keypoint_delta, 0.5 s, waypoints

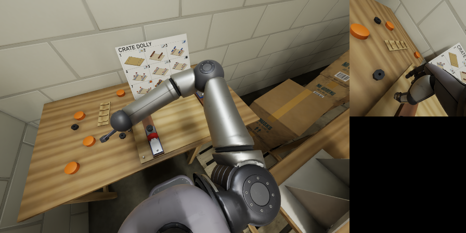R -226 501 270, 1 100 0, -50 0 87, 28, tips 13 11 105, 13 67 106, 5 37 62, -9 34 55. Base. Head -23 57. Camera 594, 0 84 54, 100 0 0

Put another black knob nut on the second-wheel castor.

R448546484512501502489501496t500500500i500500500m500500500r500500500 B500500500
